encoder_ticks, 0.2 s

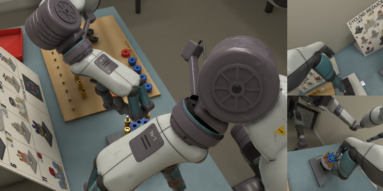R joints 131 35 -94 96 139 -72 -74, 651 18 925, -10 14 -99, -59 79 17, 5, tips 24 40 133, 27 77 135, 9 55 93. L joints 111 56 -48 115 65 -97 47, 734 276 1047, 0 0 -100, -100 0 0, 119, tips 22 14 152, 30 -130 154, 6 -130 154. Torso joints 284. Camera 824 529 1538, -27 -65 -72, -93 37 1
3543,2447,983,3135,3629,1226,1207,5,24,40,133,27,77,135,9,55,93,3316,2690,1503,3355,2787,945,2579,119,22,14,152,30,-130,154,6,-130,154,284

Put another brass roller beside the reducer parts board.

3532,2448,982,3136,3621,1231,1203,5,24,40,133,27,76,135,9,55,93,3316,2690,1502,3354,2786,945,2579,119,22,14,152,30,-130,154,6,-130,154,284
